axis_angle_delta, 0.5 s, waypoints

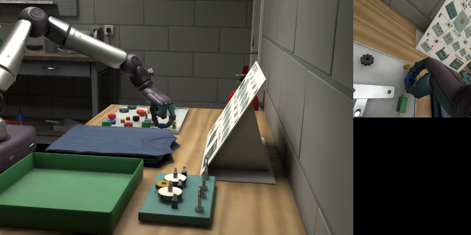R 517 369 29, 0 0 -100, 96 -27 0, 25, tips 15 27 124, 24 66 125, 6 67 125, -10 40 61, -21 40 55. Base. Camera 735 -1097 412, -11 97 -24, 99 12 2

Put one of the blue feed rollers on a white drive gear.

position: 1.8 -8.8 4.1; rotation: 0.21 0.91 0.37 0.6; gripper: 1.0; thumb: 0.2 1.2 -0.2; index: -0.1 -0.6 -0.2; middle: 0.0 -0.5 -0.1; ring: 0.0 0.1 -0.3; little: 0.0 0.1 -0.3
base: 0.0 0.0 0.0
